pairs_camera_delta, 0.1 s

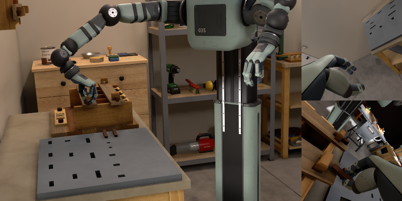R -245 2 1757, 4 97 23, 100 -2 -9, 8, tips 13 28 104, 20 48 106, 5 49 105, -9 36 47. L 318 -59 1360, 5 97 23, 74 -19 65, 35, tips 13 -16 104, 20 -63 105, 5 -63 105, -8 -34 55. Base. Camera 540, -5 -97 -23

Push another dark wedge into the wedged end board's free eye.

R: position x=-2 y=+2 z=+10 rotation rx=-0.2 ry=+0.6 rz=-2.4 grip=-8 thumb thumb_x=+2 thumb_y=+10 thumb_z=-3 index index_x=-1 index_y=-6 index_z=-2 middle middle_x=+0 middle_y=-5 middle_z=-2 ring ring_x=+0 ring_y=+0 ring_z=+0 | L: position x=+0 y=+0 z=+0 grip=-1 thumb thumb_x=+0 thumb_y=+0 thumb_z=+0 index index_x=+0 index_y=+0 index_z=+0 middle middle_x=+0 middle_y=+1 middle_z=+0 ring ring_x=+0 ring_y=+0 ring_z=+0 | base forward=+0 left=+0 turn_left=+0.0
